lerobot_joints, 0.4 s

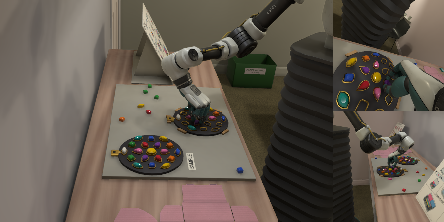R joints 7 32 87 68 -103 -99, 343 -338 837, 0 0 -100, -23 97 0, 4, tips 15 34 125, 16 62 126, 7 44 68, -10 41 60, -21 40 55. Torso joints 452. Base. Camera 1304 328 1510, -67 -57 -49, -67 74 6
{"j1.pos": 7.4, "j2.pos": 32.3, "j3.pos": 86.9, "j4.pos": 68.4, "j5.pos": -102.5, "j6.pos": -99.1, "grip.pos": 4, "thumb_x.pos": 15.0, "thumb_y.pos": 34.1, "thumb_z.pos": 124.5, "index_x.pos": 15.7, "index_y.pos": 62.2, "index_z.pos": 126.0, "middle_x.pos": 6.6, "middle_y.pos": 43.6, "middle_z.pos": 67.9, "ring_x.pos": -9.7, "ring_y.pos": 41.1, "ring_z.pos": 60.3, "little_x.pos": -21.4, "little_y.pos": 40.1, "little_z.pos": 54.9, "t1.pos": 451.5, "forward.pos": 0.0, "left.pos": 0.0, "turn_left.pos": 0.0}

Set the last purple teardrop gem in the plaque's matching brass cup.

{"j1.pos": 7.5, "j2.pos": 32.3, "j3.pos": 86.8, "j4.pos": 68.4, "j5.pos": -102.5, "j6.pos": -99.1, "grip.pos": 15, "thumb_x.pos": 14.9, "thumb_y.pos": 26.4, "thumb_z.pos": 124.7, "index_x.pos": 15.2, "index_y.pos": 69.4, "index_z.pos": 125.7, "middle_x.pos": 6.6, "middle_y.pos": 43.1, "middle_z.pos": 70.4, "ring_x.pos": -9.7, "ring_y.pos": 40.6, "ring_z.pos": 62.3, "little_x.pos": -21.4, "little_y.pos": 39.6, "little_z.pos": 56.4, "t1.pos": 451.5, "forward.pos": 0.1, "left.pos": 0.0, "turn_left.pos": 0.0}
